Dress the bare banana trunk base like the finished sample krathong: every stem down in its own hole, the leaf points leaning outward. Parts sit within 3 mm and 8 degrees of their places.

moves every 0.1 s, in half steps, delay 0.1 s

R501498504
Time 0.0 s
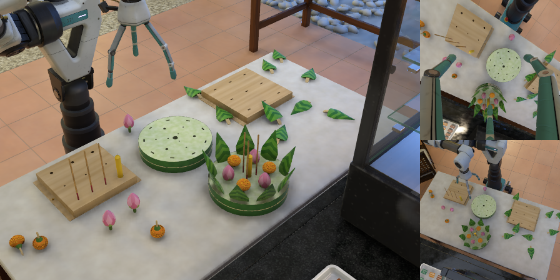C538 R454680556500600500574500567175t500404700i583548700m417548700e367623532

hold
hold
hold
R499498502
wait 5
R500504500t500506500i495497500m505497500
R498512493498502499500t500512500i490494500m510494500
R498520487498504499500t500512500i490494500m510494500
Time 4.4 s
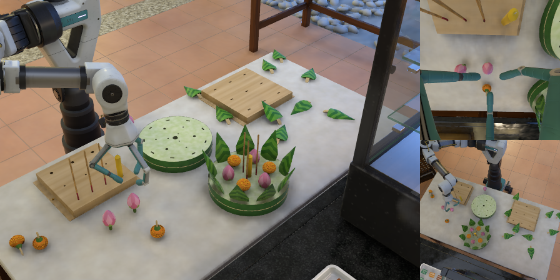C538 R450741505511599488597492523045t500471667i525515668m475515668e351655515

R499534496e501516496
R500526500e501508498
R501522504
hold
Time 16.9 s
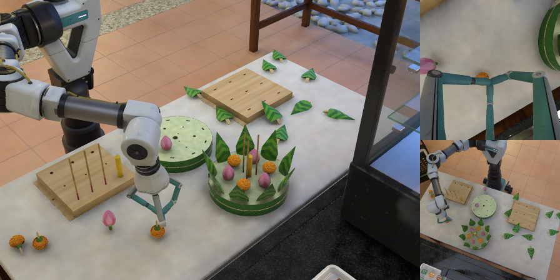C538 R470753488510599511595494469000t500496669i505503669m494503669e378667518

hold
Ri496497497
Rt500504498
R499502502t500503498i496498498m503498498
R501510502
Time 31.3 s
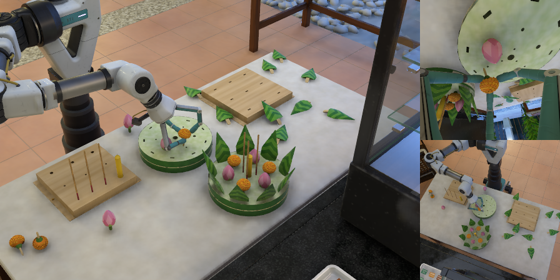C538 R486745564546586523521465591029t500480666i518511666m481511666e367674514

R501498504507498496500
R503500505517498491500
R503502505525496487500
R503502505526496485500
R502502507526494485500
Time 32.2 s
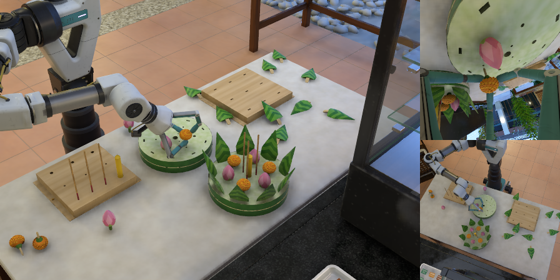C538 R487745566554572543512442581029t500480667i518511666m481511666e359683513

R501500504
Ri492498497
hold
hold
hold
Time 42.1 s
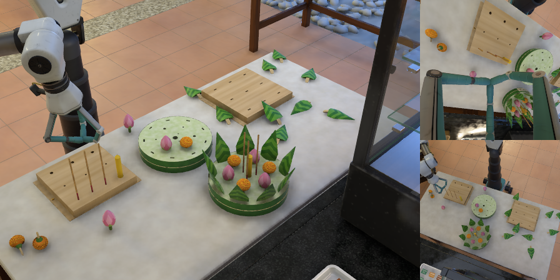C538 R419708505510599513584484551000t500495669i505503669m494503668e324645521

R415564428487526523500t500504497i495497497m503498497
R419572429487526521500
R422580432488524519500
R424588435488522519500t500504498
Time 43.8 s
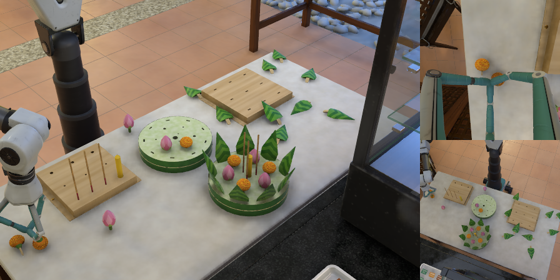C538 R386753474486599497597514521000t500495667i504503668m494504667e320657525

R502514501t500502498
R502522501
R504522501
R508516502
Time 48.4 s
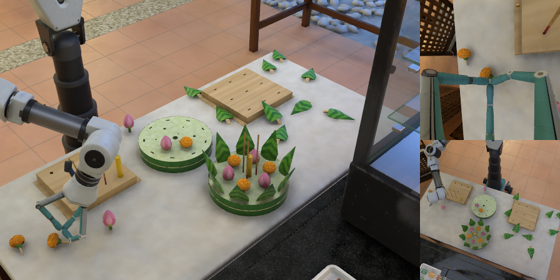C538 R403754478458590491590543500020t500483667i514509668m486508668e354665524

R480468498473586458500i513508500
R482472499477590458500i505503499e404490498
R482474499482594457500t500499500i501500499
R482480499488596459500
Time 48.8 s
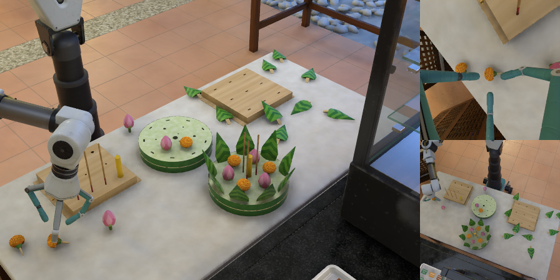C538 R401751477478597494584516448048t500469667i526516668m474515668e337663524

R482482499492598458500i500499500
R484486499498600460500
R484490499503600461500
R484492499510600461500
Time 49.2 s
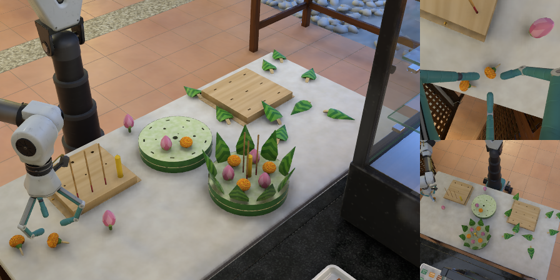C538 R400749477500600498541498409048t500469667i526515668m474515668e322663526

R484496499516600463500e429492520
R484496499520598462500e432486519
R484500499526598464500
R484502499532596464500
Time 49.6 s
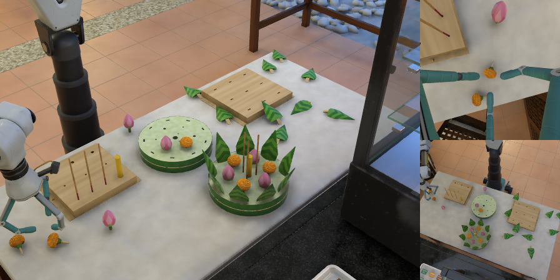C538 R398748476522597502483506402048t500469667i526515668m474515668e309661529

R484504499538594466500
R482506499542592467500
R482510499547590468500
R482514499551588470500
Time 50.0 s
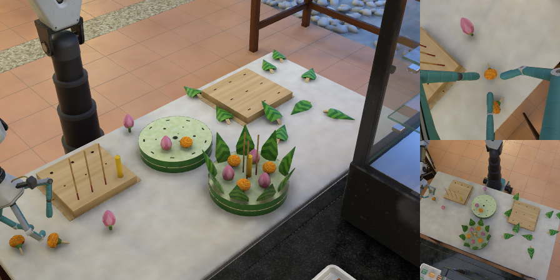C538 R397749476544590507438536431048t500469667i526515668m474515668e300660533

R486520498555582471500
R492526500554574473500
R506534502544554480500
R519538506527532487500
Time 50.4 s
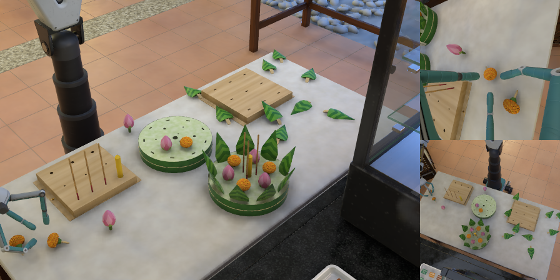C538 R396753476561578510424562479048t500469667i526515668m474515668e298662536

R521528506512514495500
R513514506
hold
hold
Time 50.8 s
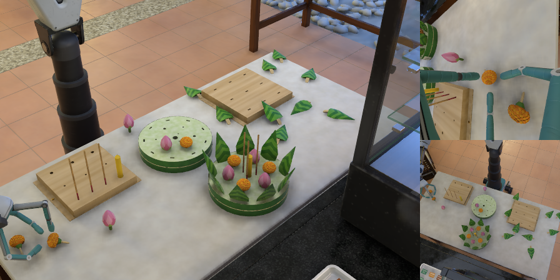C538 R399757476564576510425564488048t500469667i526515668m474515668e300665536

R513510506
R523522507
R531528509e531522493
R525526506
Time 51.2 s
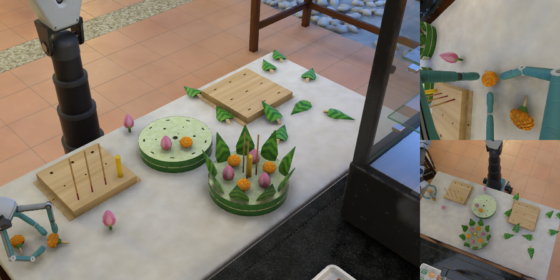C538 R402761477564576510425564487048t500469667i526515668m474515668e302667535

R517516505
hold
hold
hold
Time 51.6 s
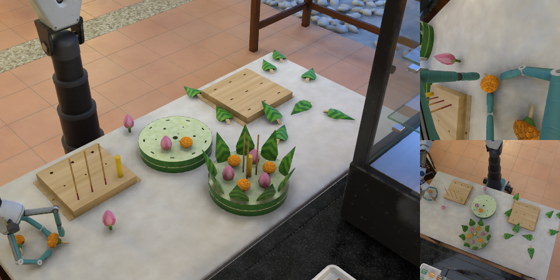C538 R404763477564577510424564487048t500469667i526515668m474515668e304669535

Rt500503500i498499500m502499500
Rt500505500i496497500m504497500
Rt500505500i496497500
Rt500505500i495497500m505497500
Rt500505500i495498500m505498500
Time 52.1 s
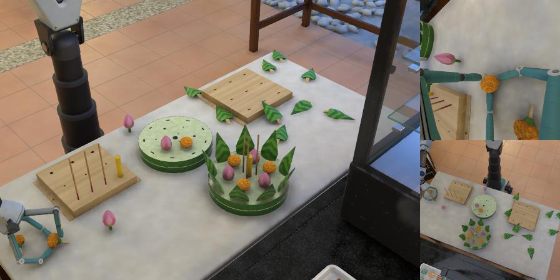C538 R404763477564577510424564487037t500475667i522512668m478512668e304668535

Rt500505500i495498500m505498500
Rt500501499i498499499m502499499
Rt500503498i495497497m505497497
Rt500506496i492495495m508495495
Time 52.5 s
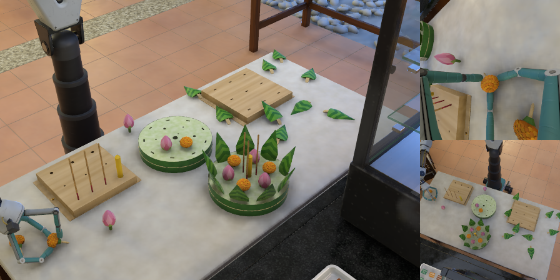C538 R404763477563577510424564487033t500477667i520511668m480512668e304668535

hold
R501492504t500506498m508496497
R501474504
R505450506499496502500t500502500i495498499m504498499
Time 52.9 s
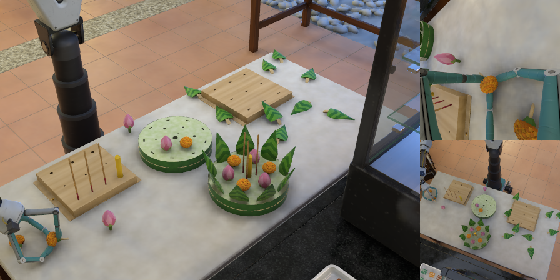C538 R404762477563577510424564487028t500480666i518510666m482511667e304668535

R528432519499486504500t500502499
R552426535496474507500m504497498
R578434553495460509500
R590440561492452512500
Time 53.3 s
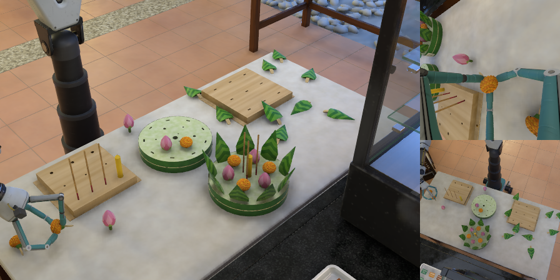C538 R411751482559579517425561476029t500479666i518510667m481510667e306665533

R595448567490446514500
R593456572486442512500
R588462575482440511500
R585468578479440513500m506498498e584502478
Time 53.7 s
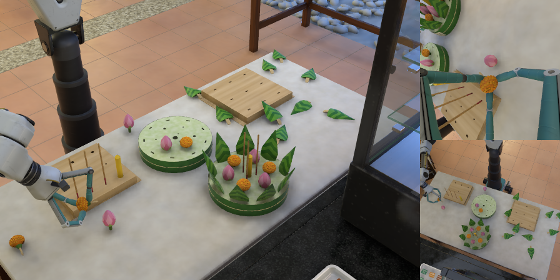C538 R426744495546585528434553447029t500479666i518510667m481510667e320667528

R580472581476438511500e584498480
R577476584474436511500t500503499i495497497m506498497
R570482586470436510500m506497497
R565484589468436509500
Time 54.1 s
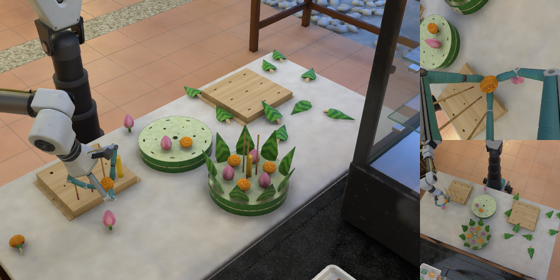C538 R439740509529591528457539419029t500479667i519510667m481511667e334667525

R560488591464436508500
R557490595462436507500
R552492597461438505500
R549492601460438502500i495499498m505498498e552504501
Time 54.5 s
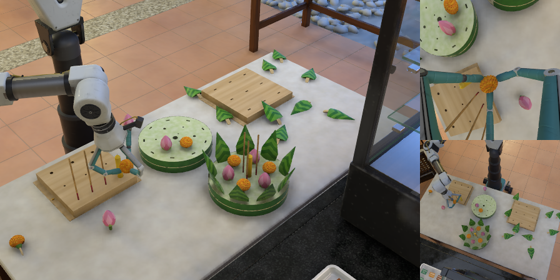C538 R448739524516597516491517402029t500479667i519510667m481511667e345668525

R543494605458440500500e549504503
R538494608458442500500
R533494610459444498500
R530494616459446496500
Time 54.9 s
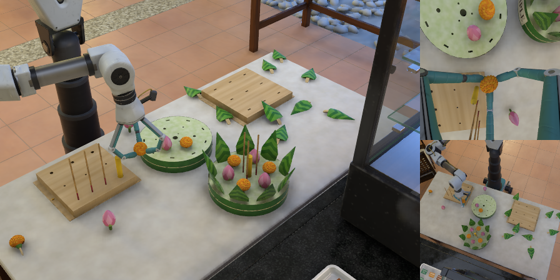C538 R455739540514599496526492404029t500479667i518510667m481511667e355669526

R526496621459448496500
R521498623460452494500
R517504622462454495500e559522524
R513514615468460494500e555524525
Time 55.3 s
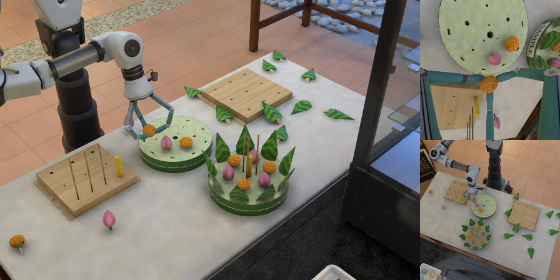C538 R459738560521595477552469421029t500479667i518510667m481511667e365674530

R508530584476470495500e539524524
R503542553486482498500
R499534523
hold
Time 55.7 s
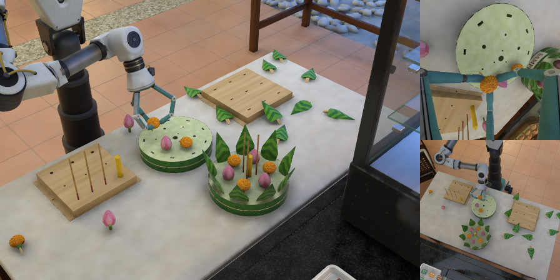C538 R460744570527592470562460433029t500479667i518510667m481511667e371678534

hold
hold
hold
R502500501492500491500
R502502499484500485500
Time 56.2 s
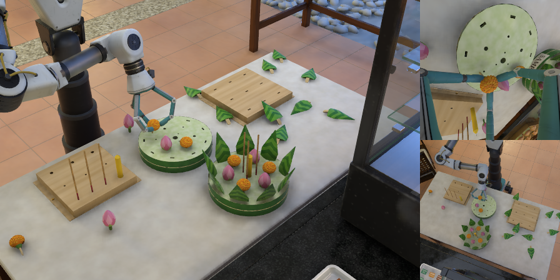C538 R460745570528591470562459433029t500479667i518510667m481511667e370678534

R502504499477500478500
R502502499476500476500
R504502499474500475500e493518510
R504504499475502478500
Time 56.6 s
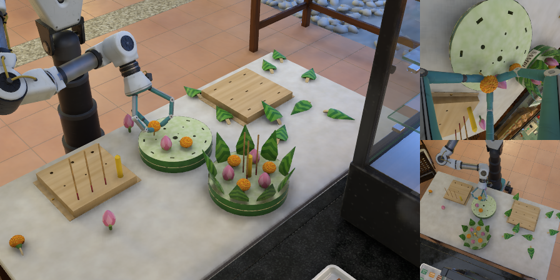C538 R461745569539582458555442440029t500479667i518510667m481511667e368682536

R504504501482500484500
R501504502
hold
hold
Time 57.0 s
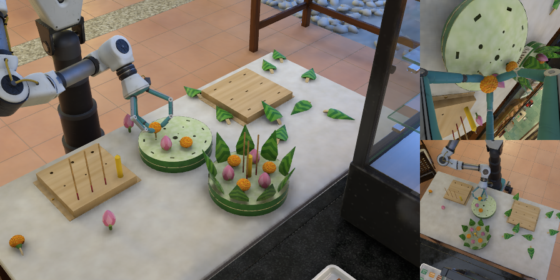C538 R462745568545575452551434444029t500479667i518510667m481511667e368684538

hold
R501500502
R501502502498502501500
R499504504
R499508504
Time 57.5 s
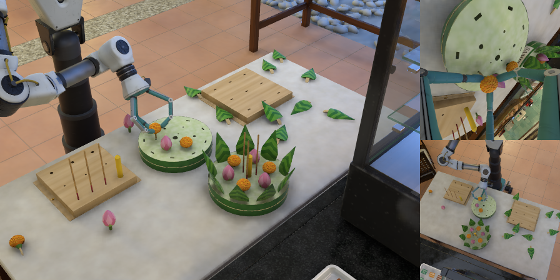C538 R462746568544575451550434445029t500479667i518510667m481511667e369684538

R499510504
R499512502
R501512502
R501512502
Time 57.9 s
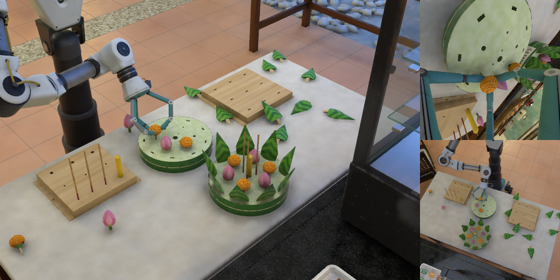C538 R462748568544575451550434445029t500479667i518510667m481511667e369685539

R499512502
R499512502
R499512502
R501512502e501498498
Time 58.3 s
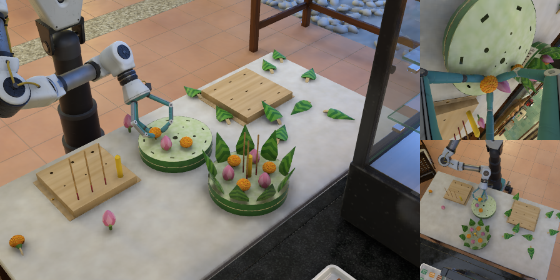C538 R462751568544575451550434445029t500479667i518510667m481511667e368686539

R501512504
hold
R501498502i494497498m507496496
Ri493495497m508495496
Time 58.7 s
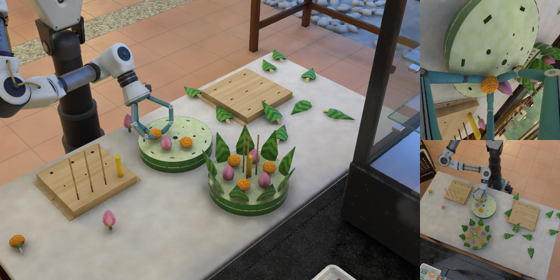C538 R462752568544575451551434444029t500481666i518511667m481512667e369686539

hold
R499498502i493497497
hold
hold
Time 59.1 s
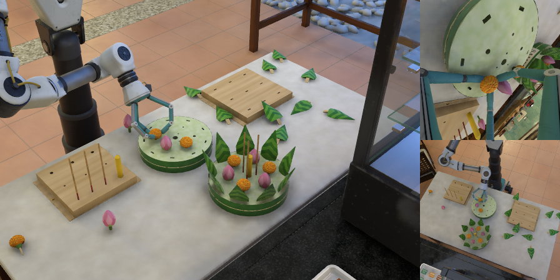C538 R462751568544575451551434444029t500480666i518510667m481511667e369686539

Ri495498498m506497497
Rt500501500i498499499m502499499
Rt500499500i501500500m499500500
Rt500498500m499500500
Rt500497500i501501500m499501500
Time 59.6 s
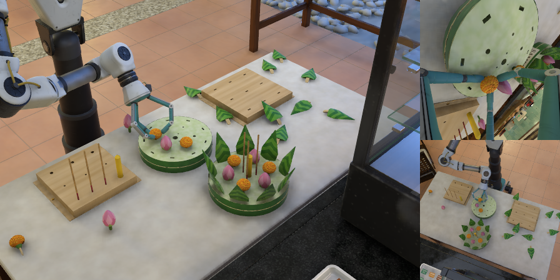C538 R462751568544575451550434444031t500479666i520511667m480512667e369686539

Rt500497500i502501500m498501500
Rt500493501i505503500m496502500
Rt500490502i505503500m495503500
Rt500489502
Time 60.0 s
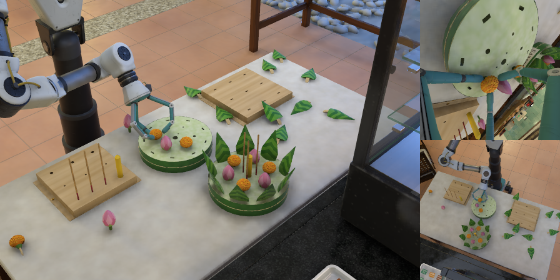C538 R462751568544575451550434444040t500477665i524514667m476514667e369686539

Rt500489503m498501500
Rt500489503
Rt500489504
Rt500488504
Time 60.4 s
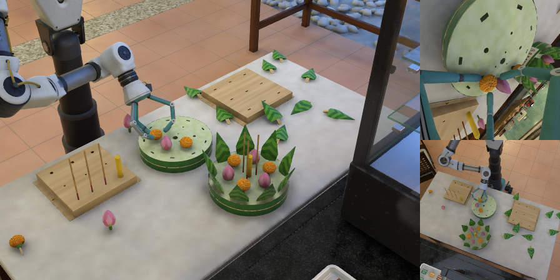C538 R463751568544575451550434444044t500473665i526515667m474515667e369686539

Rt500488505
Rt500488505
Rt500487505
R495504509t500487505i501500500
R486488519t500486505
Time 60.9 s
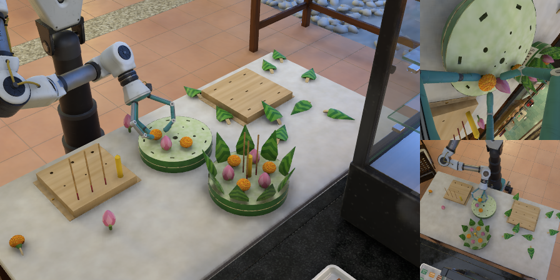C538 R463750568544575451550434444045t500472666i526515667m474515667e369685539

R473468527498498501500t500486505
R466438515491488508500
R471412487483478514500t500495500e491444462
R496402453479468521500t500503497e499414449
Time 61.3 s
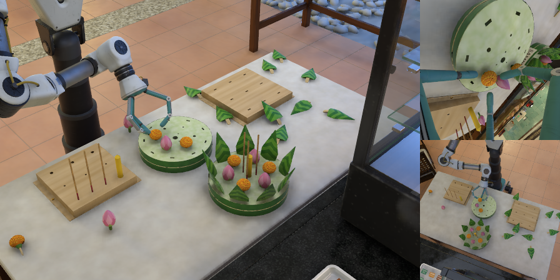C538 R458744570544575451554434448051t500464672i526515667m474515667e368683536

R521408431475464526500t500504496e504400447
R538420417477464528500t500503497e499396448
R538426409477464528500e493396454
R521432404477462528500e470398455
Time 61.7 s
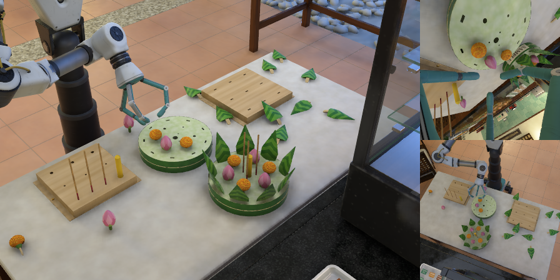C538 R461729558543575450573438470047t500470667i526515667m474515667e368665528

R501436400476460530500e448400457
R481442398476458530500e428404461
R468446398476456532500e419412469
R458452399476456532500e408416474
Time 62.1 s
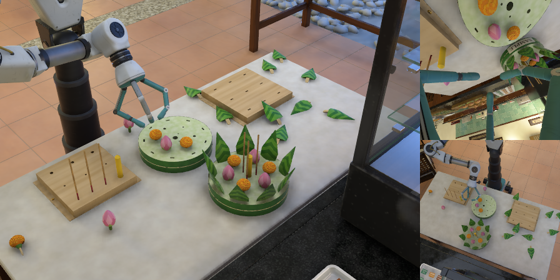C538 R462718540542575449587450498047t500470667i526515667m474515667e358648521

R449458401474456532500e403426483
R442466403474456532500e399434490
R437472405473456534500
R429478409475456534500
